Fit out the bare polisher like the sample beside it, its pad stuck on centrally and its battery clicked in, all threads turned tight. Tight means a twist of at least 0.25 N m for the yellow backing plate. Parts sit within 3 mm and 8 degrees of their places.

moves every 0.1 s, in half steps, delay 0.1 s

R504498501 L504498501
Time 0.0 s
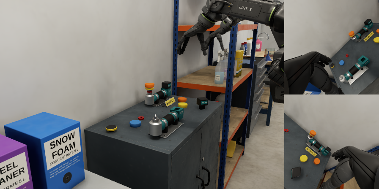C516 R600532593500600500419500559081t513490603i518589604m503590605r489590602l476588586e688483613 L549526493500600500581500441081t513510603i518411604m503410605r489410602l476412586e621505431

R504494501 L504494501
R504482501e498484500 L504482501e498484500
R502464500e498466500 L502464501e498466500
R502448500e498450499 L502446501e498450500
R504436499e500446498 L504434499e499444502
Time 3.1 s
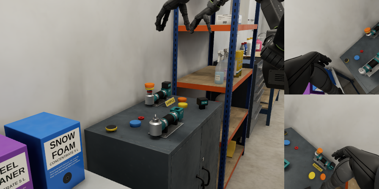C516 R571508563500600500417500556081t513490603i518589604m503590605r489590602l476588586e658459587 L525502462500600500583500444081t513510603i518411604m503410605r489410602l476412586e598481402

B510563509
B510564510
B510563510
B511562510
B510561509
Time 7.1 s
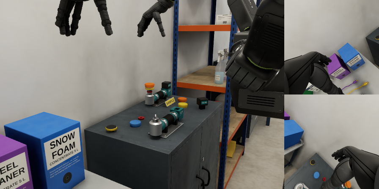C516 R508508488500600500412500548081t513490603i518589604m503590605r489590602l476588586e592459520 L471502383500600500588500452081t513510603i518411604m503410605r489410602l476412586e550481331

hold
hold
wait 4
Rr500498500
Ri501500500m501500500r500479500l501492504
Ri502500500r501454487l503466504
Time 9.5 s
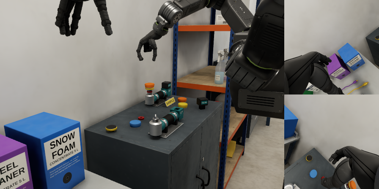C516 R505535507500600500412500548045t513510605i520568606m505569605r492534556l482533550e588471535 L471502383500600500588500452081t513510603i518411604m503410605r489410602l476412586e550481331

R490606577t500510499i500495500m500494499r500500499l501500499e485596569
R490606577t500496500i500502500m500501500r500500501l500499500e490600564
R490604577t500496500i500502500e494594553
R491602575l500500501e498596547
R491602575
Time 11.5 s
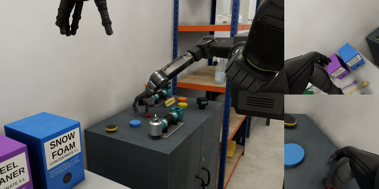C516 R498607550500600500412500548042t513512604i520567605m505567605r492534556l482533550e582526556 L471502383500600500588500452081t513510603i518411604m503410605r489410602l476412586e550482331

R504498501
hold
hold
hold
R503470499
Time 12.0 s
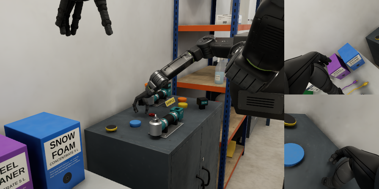C516 R498607550500600500412500548042t513512604i520567605m505567605r492534556l482533550e583526556 L471502383500600500588500452081t513510603i518411604m503410605r489410602l476412586e550482331

R508444502
R529440520
R556460541
R573494555e574490523
R575522555e571512520
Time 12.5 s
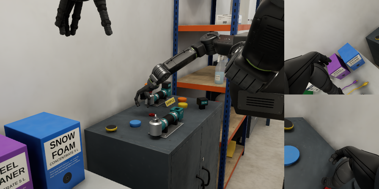C516 R502598553500600500412500548042t513512604i520567605m505567605r492534556l482533550e589522559 L471502383500600500588500452081t513510603i518411604m503410605r489410602l476412586e550482331

R558542543e550530514
R534550525
R516538509
R506520502
hold
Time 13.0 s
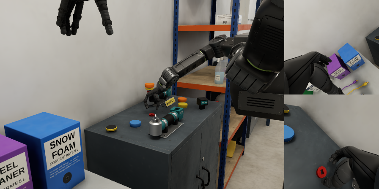C516 R512606561500600500412500548042t513512604i520567605m505567605r492534556l482533550e599526561 L471502383500600500588500452081t513510603i518411604m503410605r489410602l476412586e549482331

hold
hold
R500518500t500504500i500497500m500498500
R496538501t500506500i500495500m500496500
R496546499i500495500m500496500
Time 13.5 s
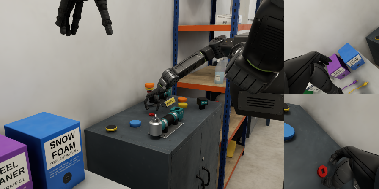C516 R513607561500600500412500548041t513512604i520566605m505566605r492534556l482533550e599527561 L471502383500600500588500452081t513510603i518411604m503410605r489410602l476412586e550482331

R498538499t500504500i500495500m500496500
R503522499t500504500i500495500m500496500
Ri500495500m500496500
Rt500501500i500497500m500496500
Rt500499500i500500499m500496500
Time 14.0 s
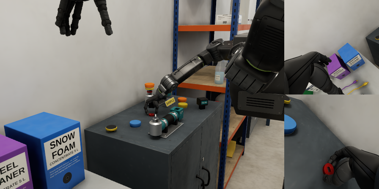C516 R512614561500600500412500548029t513519605i520559606m505560605r492534556l482533550e596531560 L471502383500600500588500452081t513510603i518411604m503410605r489410602l476412586e550482331

Rt500504499i500497499m500499500l500500499
Rt501510498i500496499m500499499r500500498l500500498
hold
R501496498i499496499m500498499r500500497l501500498
R501476490500496500500i499495499m500497499l501500498
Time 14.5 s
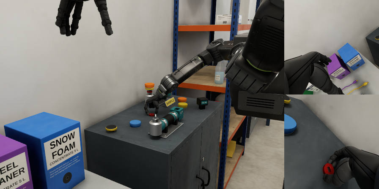C516 R512615561500600500412500548027t513520604i520558605m505559605r492534554l482533549e596531560 L471502383500600500588500452081t513510603i518411604m503410605r489410602l476412586e550482331

R503454478500492500500r500500498
R504438449500484500500r500500498l500500498
R503432419500478500500t500509498i499494499r500500498l500500498e507466504
R503436396500472500500t501510498m500496499r500500498e500468500
R505442384500470500500t501511498i499493499m500495499r500500498l500501498e489470496
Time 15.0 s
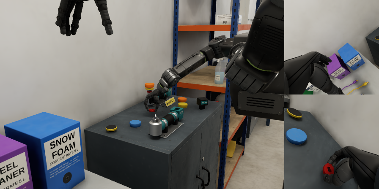C516 R512604552500600500408500539026t513520604i520558605m505559605r492534551l482533546e599527561 L471502383500600500588500452081t513510603i518411604m503410605r489410602l476412586e550482331

R504448380500470500500r500500498e486474498
R504450380500472500500r500501498l500501498e478474495
R504448380498472499500e468478490
R505450378498472499500e462476488
R505448378498470499500e455474484
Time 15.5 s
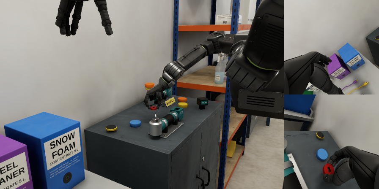C516 R512593526500600501402500518026t513520604i520558606m505559605r492534548l482534543e595521560 L471502383500600500588500452081t513510603i518411604m503410605r489410602l476412586e550481331

R504450380498470499500r499501499l500501499e448470479
R504454380500470500500
R506464382500472500500
R505490405500478500500
R505514432498484499500
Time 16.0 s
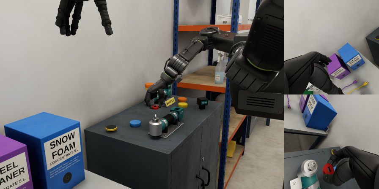C516 R513583499500600501400500496026t513520604i520558606m505559605r491535547l482535542e584515556 L471502383500600500588500452081t513510603i518411604m503410605r489410602l476412586e550481331

R505522466497490501500
hold
hold
R504500501
hold
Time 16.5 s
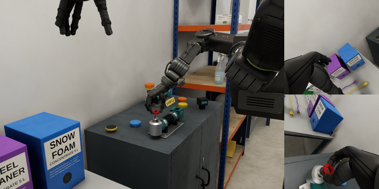C516 R513586493499600500400500490026t513520604i520558606m505559605r491535547l482535542e579518554 L471502383500600500588500452081t513510603i518411604m503410605r489410602l476412586e550482331

hold
R500500500496502499500
R500502500492502499500
R500506500493502496500
R500510500496500492500
R498512499499500489500
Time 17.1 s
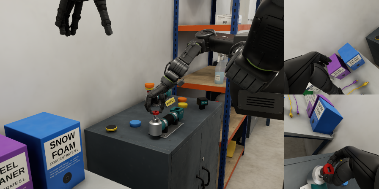C516 R513587493500600497400500491026t513520604i520558606m505559605r491535547l482535542e579518554 L471502383500600500588500452081t513510603i518411604m503410605r489410602l476412586e550482331

R496512499502500482500e474482483
R496510499502500475500e467474477
R496508499500500479500
R500504500
R504502501
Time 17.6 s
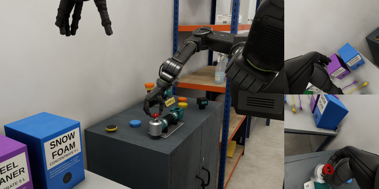C516 R512589493514599497401514491026t513520604i520558606m505559605r491535547l482535542e574515551 L471502383500600500588500452081t513510603i518411604m503410605r489410602l476412586e550482331

R508500502
R508500502501500503500
R508500502501500504500
R508502502500500513500
R508504501498500518500
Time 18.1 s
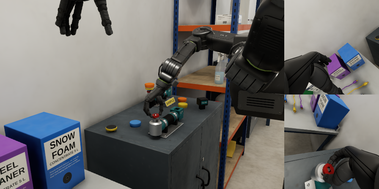C516 R512590493515599497401514491026t513520604i520558606m505559605r491535547l482535542e574515551 L471502383500600500588500452081t513510603i518411604m503410605r489410602l476412586e550482331

R508508501500500521500
R506510500500500521500
R504508499499500516500
hold
hold
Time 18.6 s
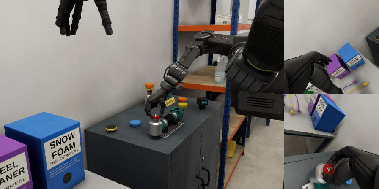C516 R513591493501600497400500491026t513520604i520558606m505559605r491535547l482535542e578521554 L471502383500600500588500452081t513510603i518411604m503410605r489410602l476412586e550482331

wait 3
Rt502509498i499494498m500497499r500501500
R502498501t501503500i500498500m500499500
Rt500499500i500501500m500501500r500499500
Ri500501500r500499500
Rt500499500i500502500m500502500
R504494501t500498500i500503500m500503500
R502470501t500495500i500506500m500505500r500500501l500500501
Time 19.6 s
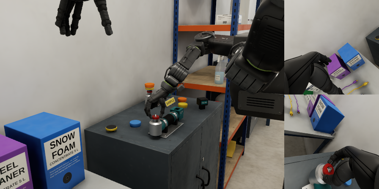C516 R513591493499600496400499491030t513518605i520560606m505560605r491535547l482535542e578521554 L471502383500600500588500452081t513510603i518411604m503410605r489410602l476412586e550482331

R494446505t500490500i500511500m500510500r500500503l501498502
R466436514503500499500t500486500i500514500m500514500r500499503l500498504
R435444528r500499505l501498504e482450484
R404470537l500499504
R387500544502500501500r500500504
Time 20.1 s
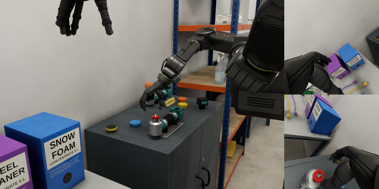C516 R508582495500600497400500491058t513505605i520575606m506575605r492534551l482533546e578514553 L471502383500600500588500452081t513510603i518411604m503410605r489410602l476412586e550482331

R382522547r500500502l500500502
R382530549r500500502e437520459
R384534547l501500501
R386540548503500503500
R394554544l500500501
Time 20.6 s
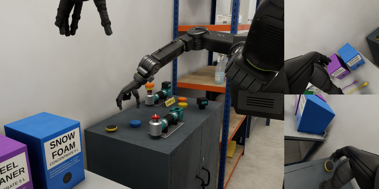C516 R482585505501600498400501491062t513502605i520576606m505577605r492534555l482533549e566515545 L471502383500600500588500452081t513510603i518411604m503410605r489410602l476412586e550482331

R406570539
R435578528503502503500
R465578518
R489554507
R501528503
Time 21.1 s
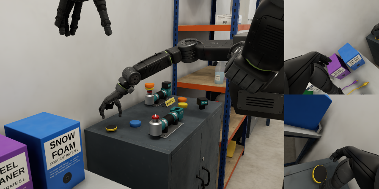C516 R463599512500600499400500491062t513502605i520576606m505577605r492534555l482532550e554529535 L471502383500600500588500452081t513510603i518411604m503410605r489410602l476412586e550482331

R504508501
hold
hold
hold
hold
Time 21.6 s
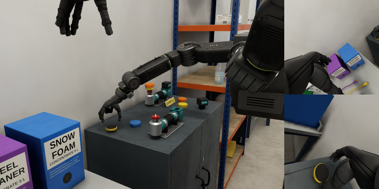C516 R463603513500600500400500492062t513502605i520576606m505577605r492534555l482533550e554532534 L471502383500600500588500452081t513510603i518411604m503410605r489410602l476412586e550482331

hold
R506500502
hold
hold
hold
R502520501t500502500i500499500m500497500
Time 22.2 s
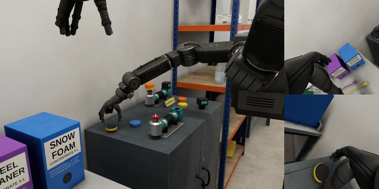C516 R463603513500600500400500492062t513502605i520576606m505577605r492534555l482533550e554532534 L471502383500600500588500452081t513510603i518411604m503410605r489410602l476412586e550482331

R500540500t500505500i500497500m500495500e489522482
R501550498m500495500
R503542499t500504500i500497500m500495500
R504526499t500504500i500497500m500495500
R504512501t500504500i500497500m500495500
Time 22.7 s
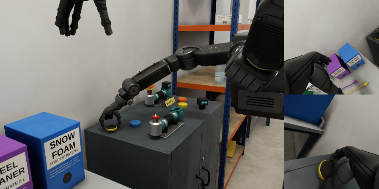C516 R463611513500600500400500492052t513507605i520573606m505571605r492534555l482533550e552536531 L471502383500600500588500452081t513510603i518411604m503410605r489410602l476412586e550481331

Rt500504500i500497500m500495500
Rt500499500i500496500m500501500
Ri500496500m500501500
Ri500496500
Rt500506500i500499500m500497500
R504494499t501513499i499498499m500494499r500500498l501501498
